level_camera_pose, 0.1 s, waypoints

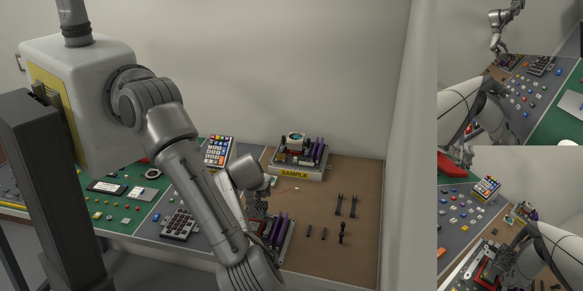R 55 784 965, 2 100 2, 36 -3 93, 34, tips 13 15 134, 17 81 135, 7 49 67, -11 47 60. L -215 747 1273, 1 100 0, -76 0 65, 104, tips 9 10 133, 25 -112 135, 7 -113 135, -11 -113 131. Base. Camera 880, -4 51 86, 100 7 0
R514696491502600502536497593034t500500500i500500500m500500500r500500500 L446687568501600500424500565104t500500500i500500500m500500500r500500500 B500500500

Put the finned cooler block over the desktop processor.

R511701490500600502535498594018t501523496i502478495r500499500
